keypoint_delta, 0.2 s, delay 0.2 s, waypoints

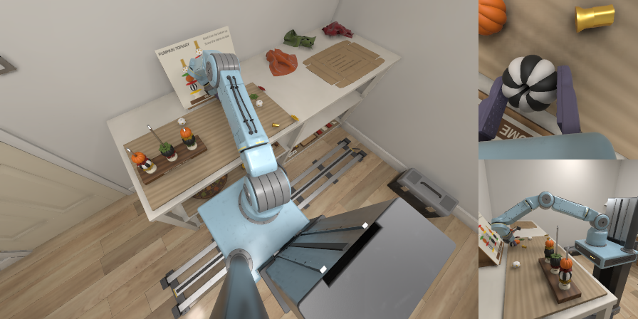R -104 652 728, 53 84 -13, -25 0 -97, 50. Camera 703, 0 89 46, 100 0 0

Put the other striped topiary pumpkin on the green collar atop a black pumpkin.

R443423419500501492502500502
